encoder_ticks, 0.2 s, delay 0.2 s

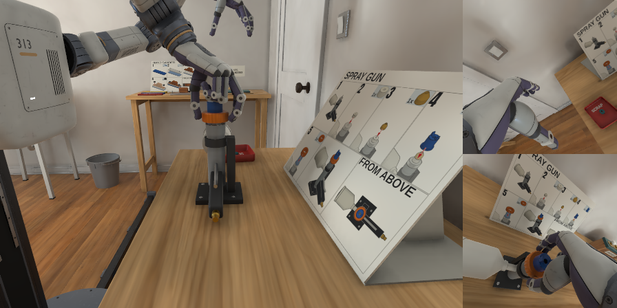R joints 128 22 -116 119 80 -76 110, 490 -57 184, 0 0 -100, 96 -26 0, 58, tips 15 10 125, 23 83 126, 6 83 126, -10 41 66, -22 39 60. L joints 115 60 -75 98 85 -95 37, 537 321 378, 0 0 -100, -100 0 0, 96, tips 15 12 123, 21 -106 124, 4 -106 125, -13 -107 122, -28 -104 102. Torso joints 587. Camera 505 -605 276, 3 95 -31, 100 -3 -1
3499,2301,730,3398,2959,1178,3301,58,15,10,125,23,83,126,6,83,126,-10,41,66,-22,39,60,3355,2734,1197,3163,3012,962,2466,96,15,12,123,21,-106,124,4,-106,125,-13,-107,122,-28,-104,102,587

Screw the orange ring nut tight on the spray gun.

3460,2471,736,3427,2944,1463,2738,57,15,10,125,23,83,126,6,83,126,-10,41,66,-22,39,60,3354,2735,1197,3163,3012,963,2466,96,15,12,123,21,-106,124,4,-106,125,-13,-107,122,-28,-104,102,587
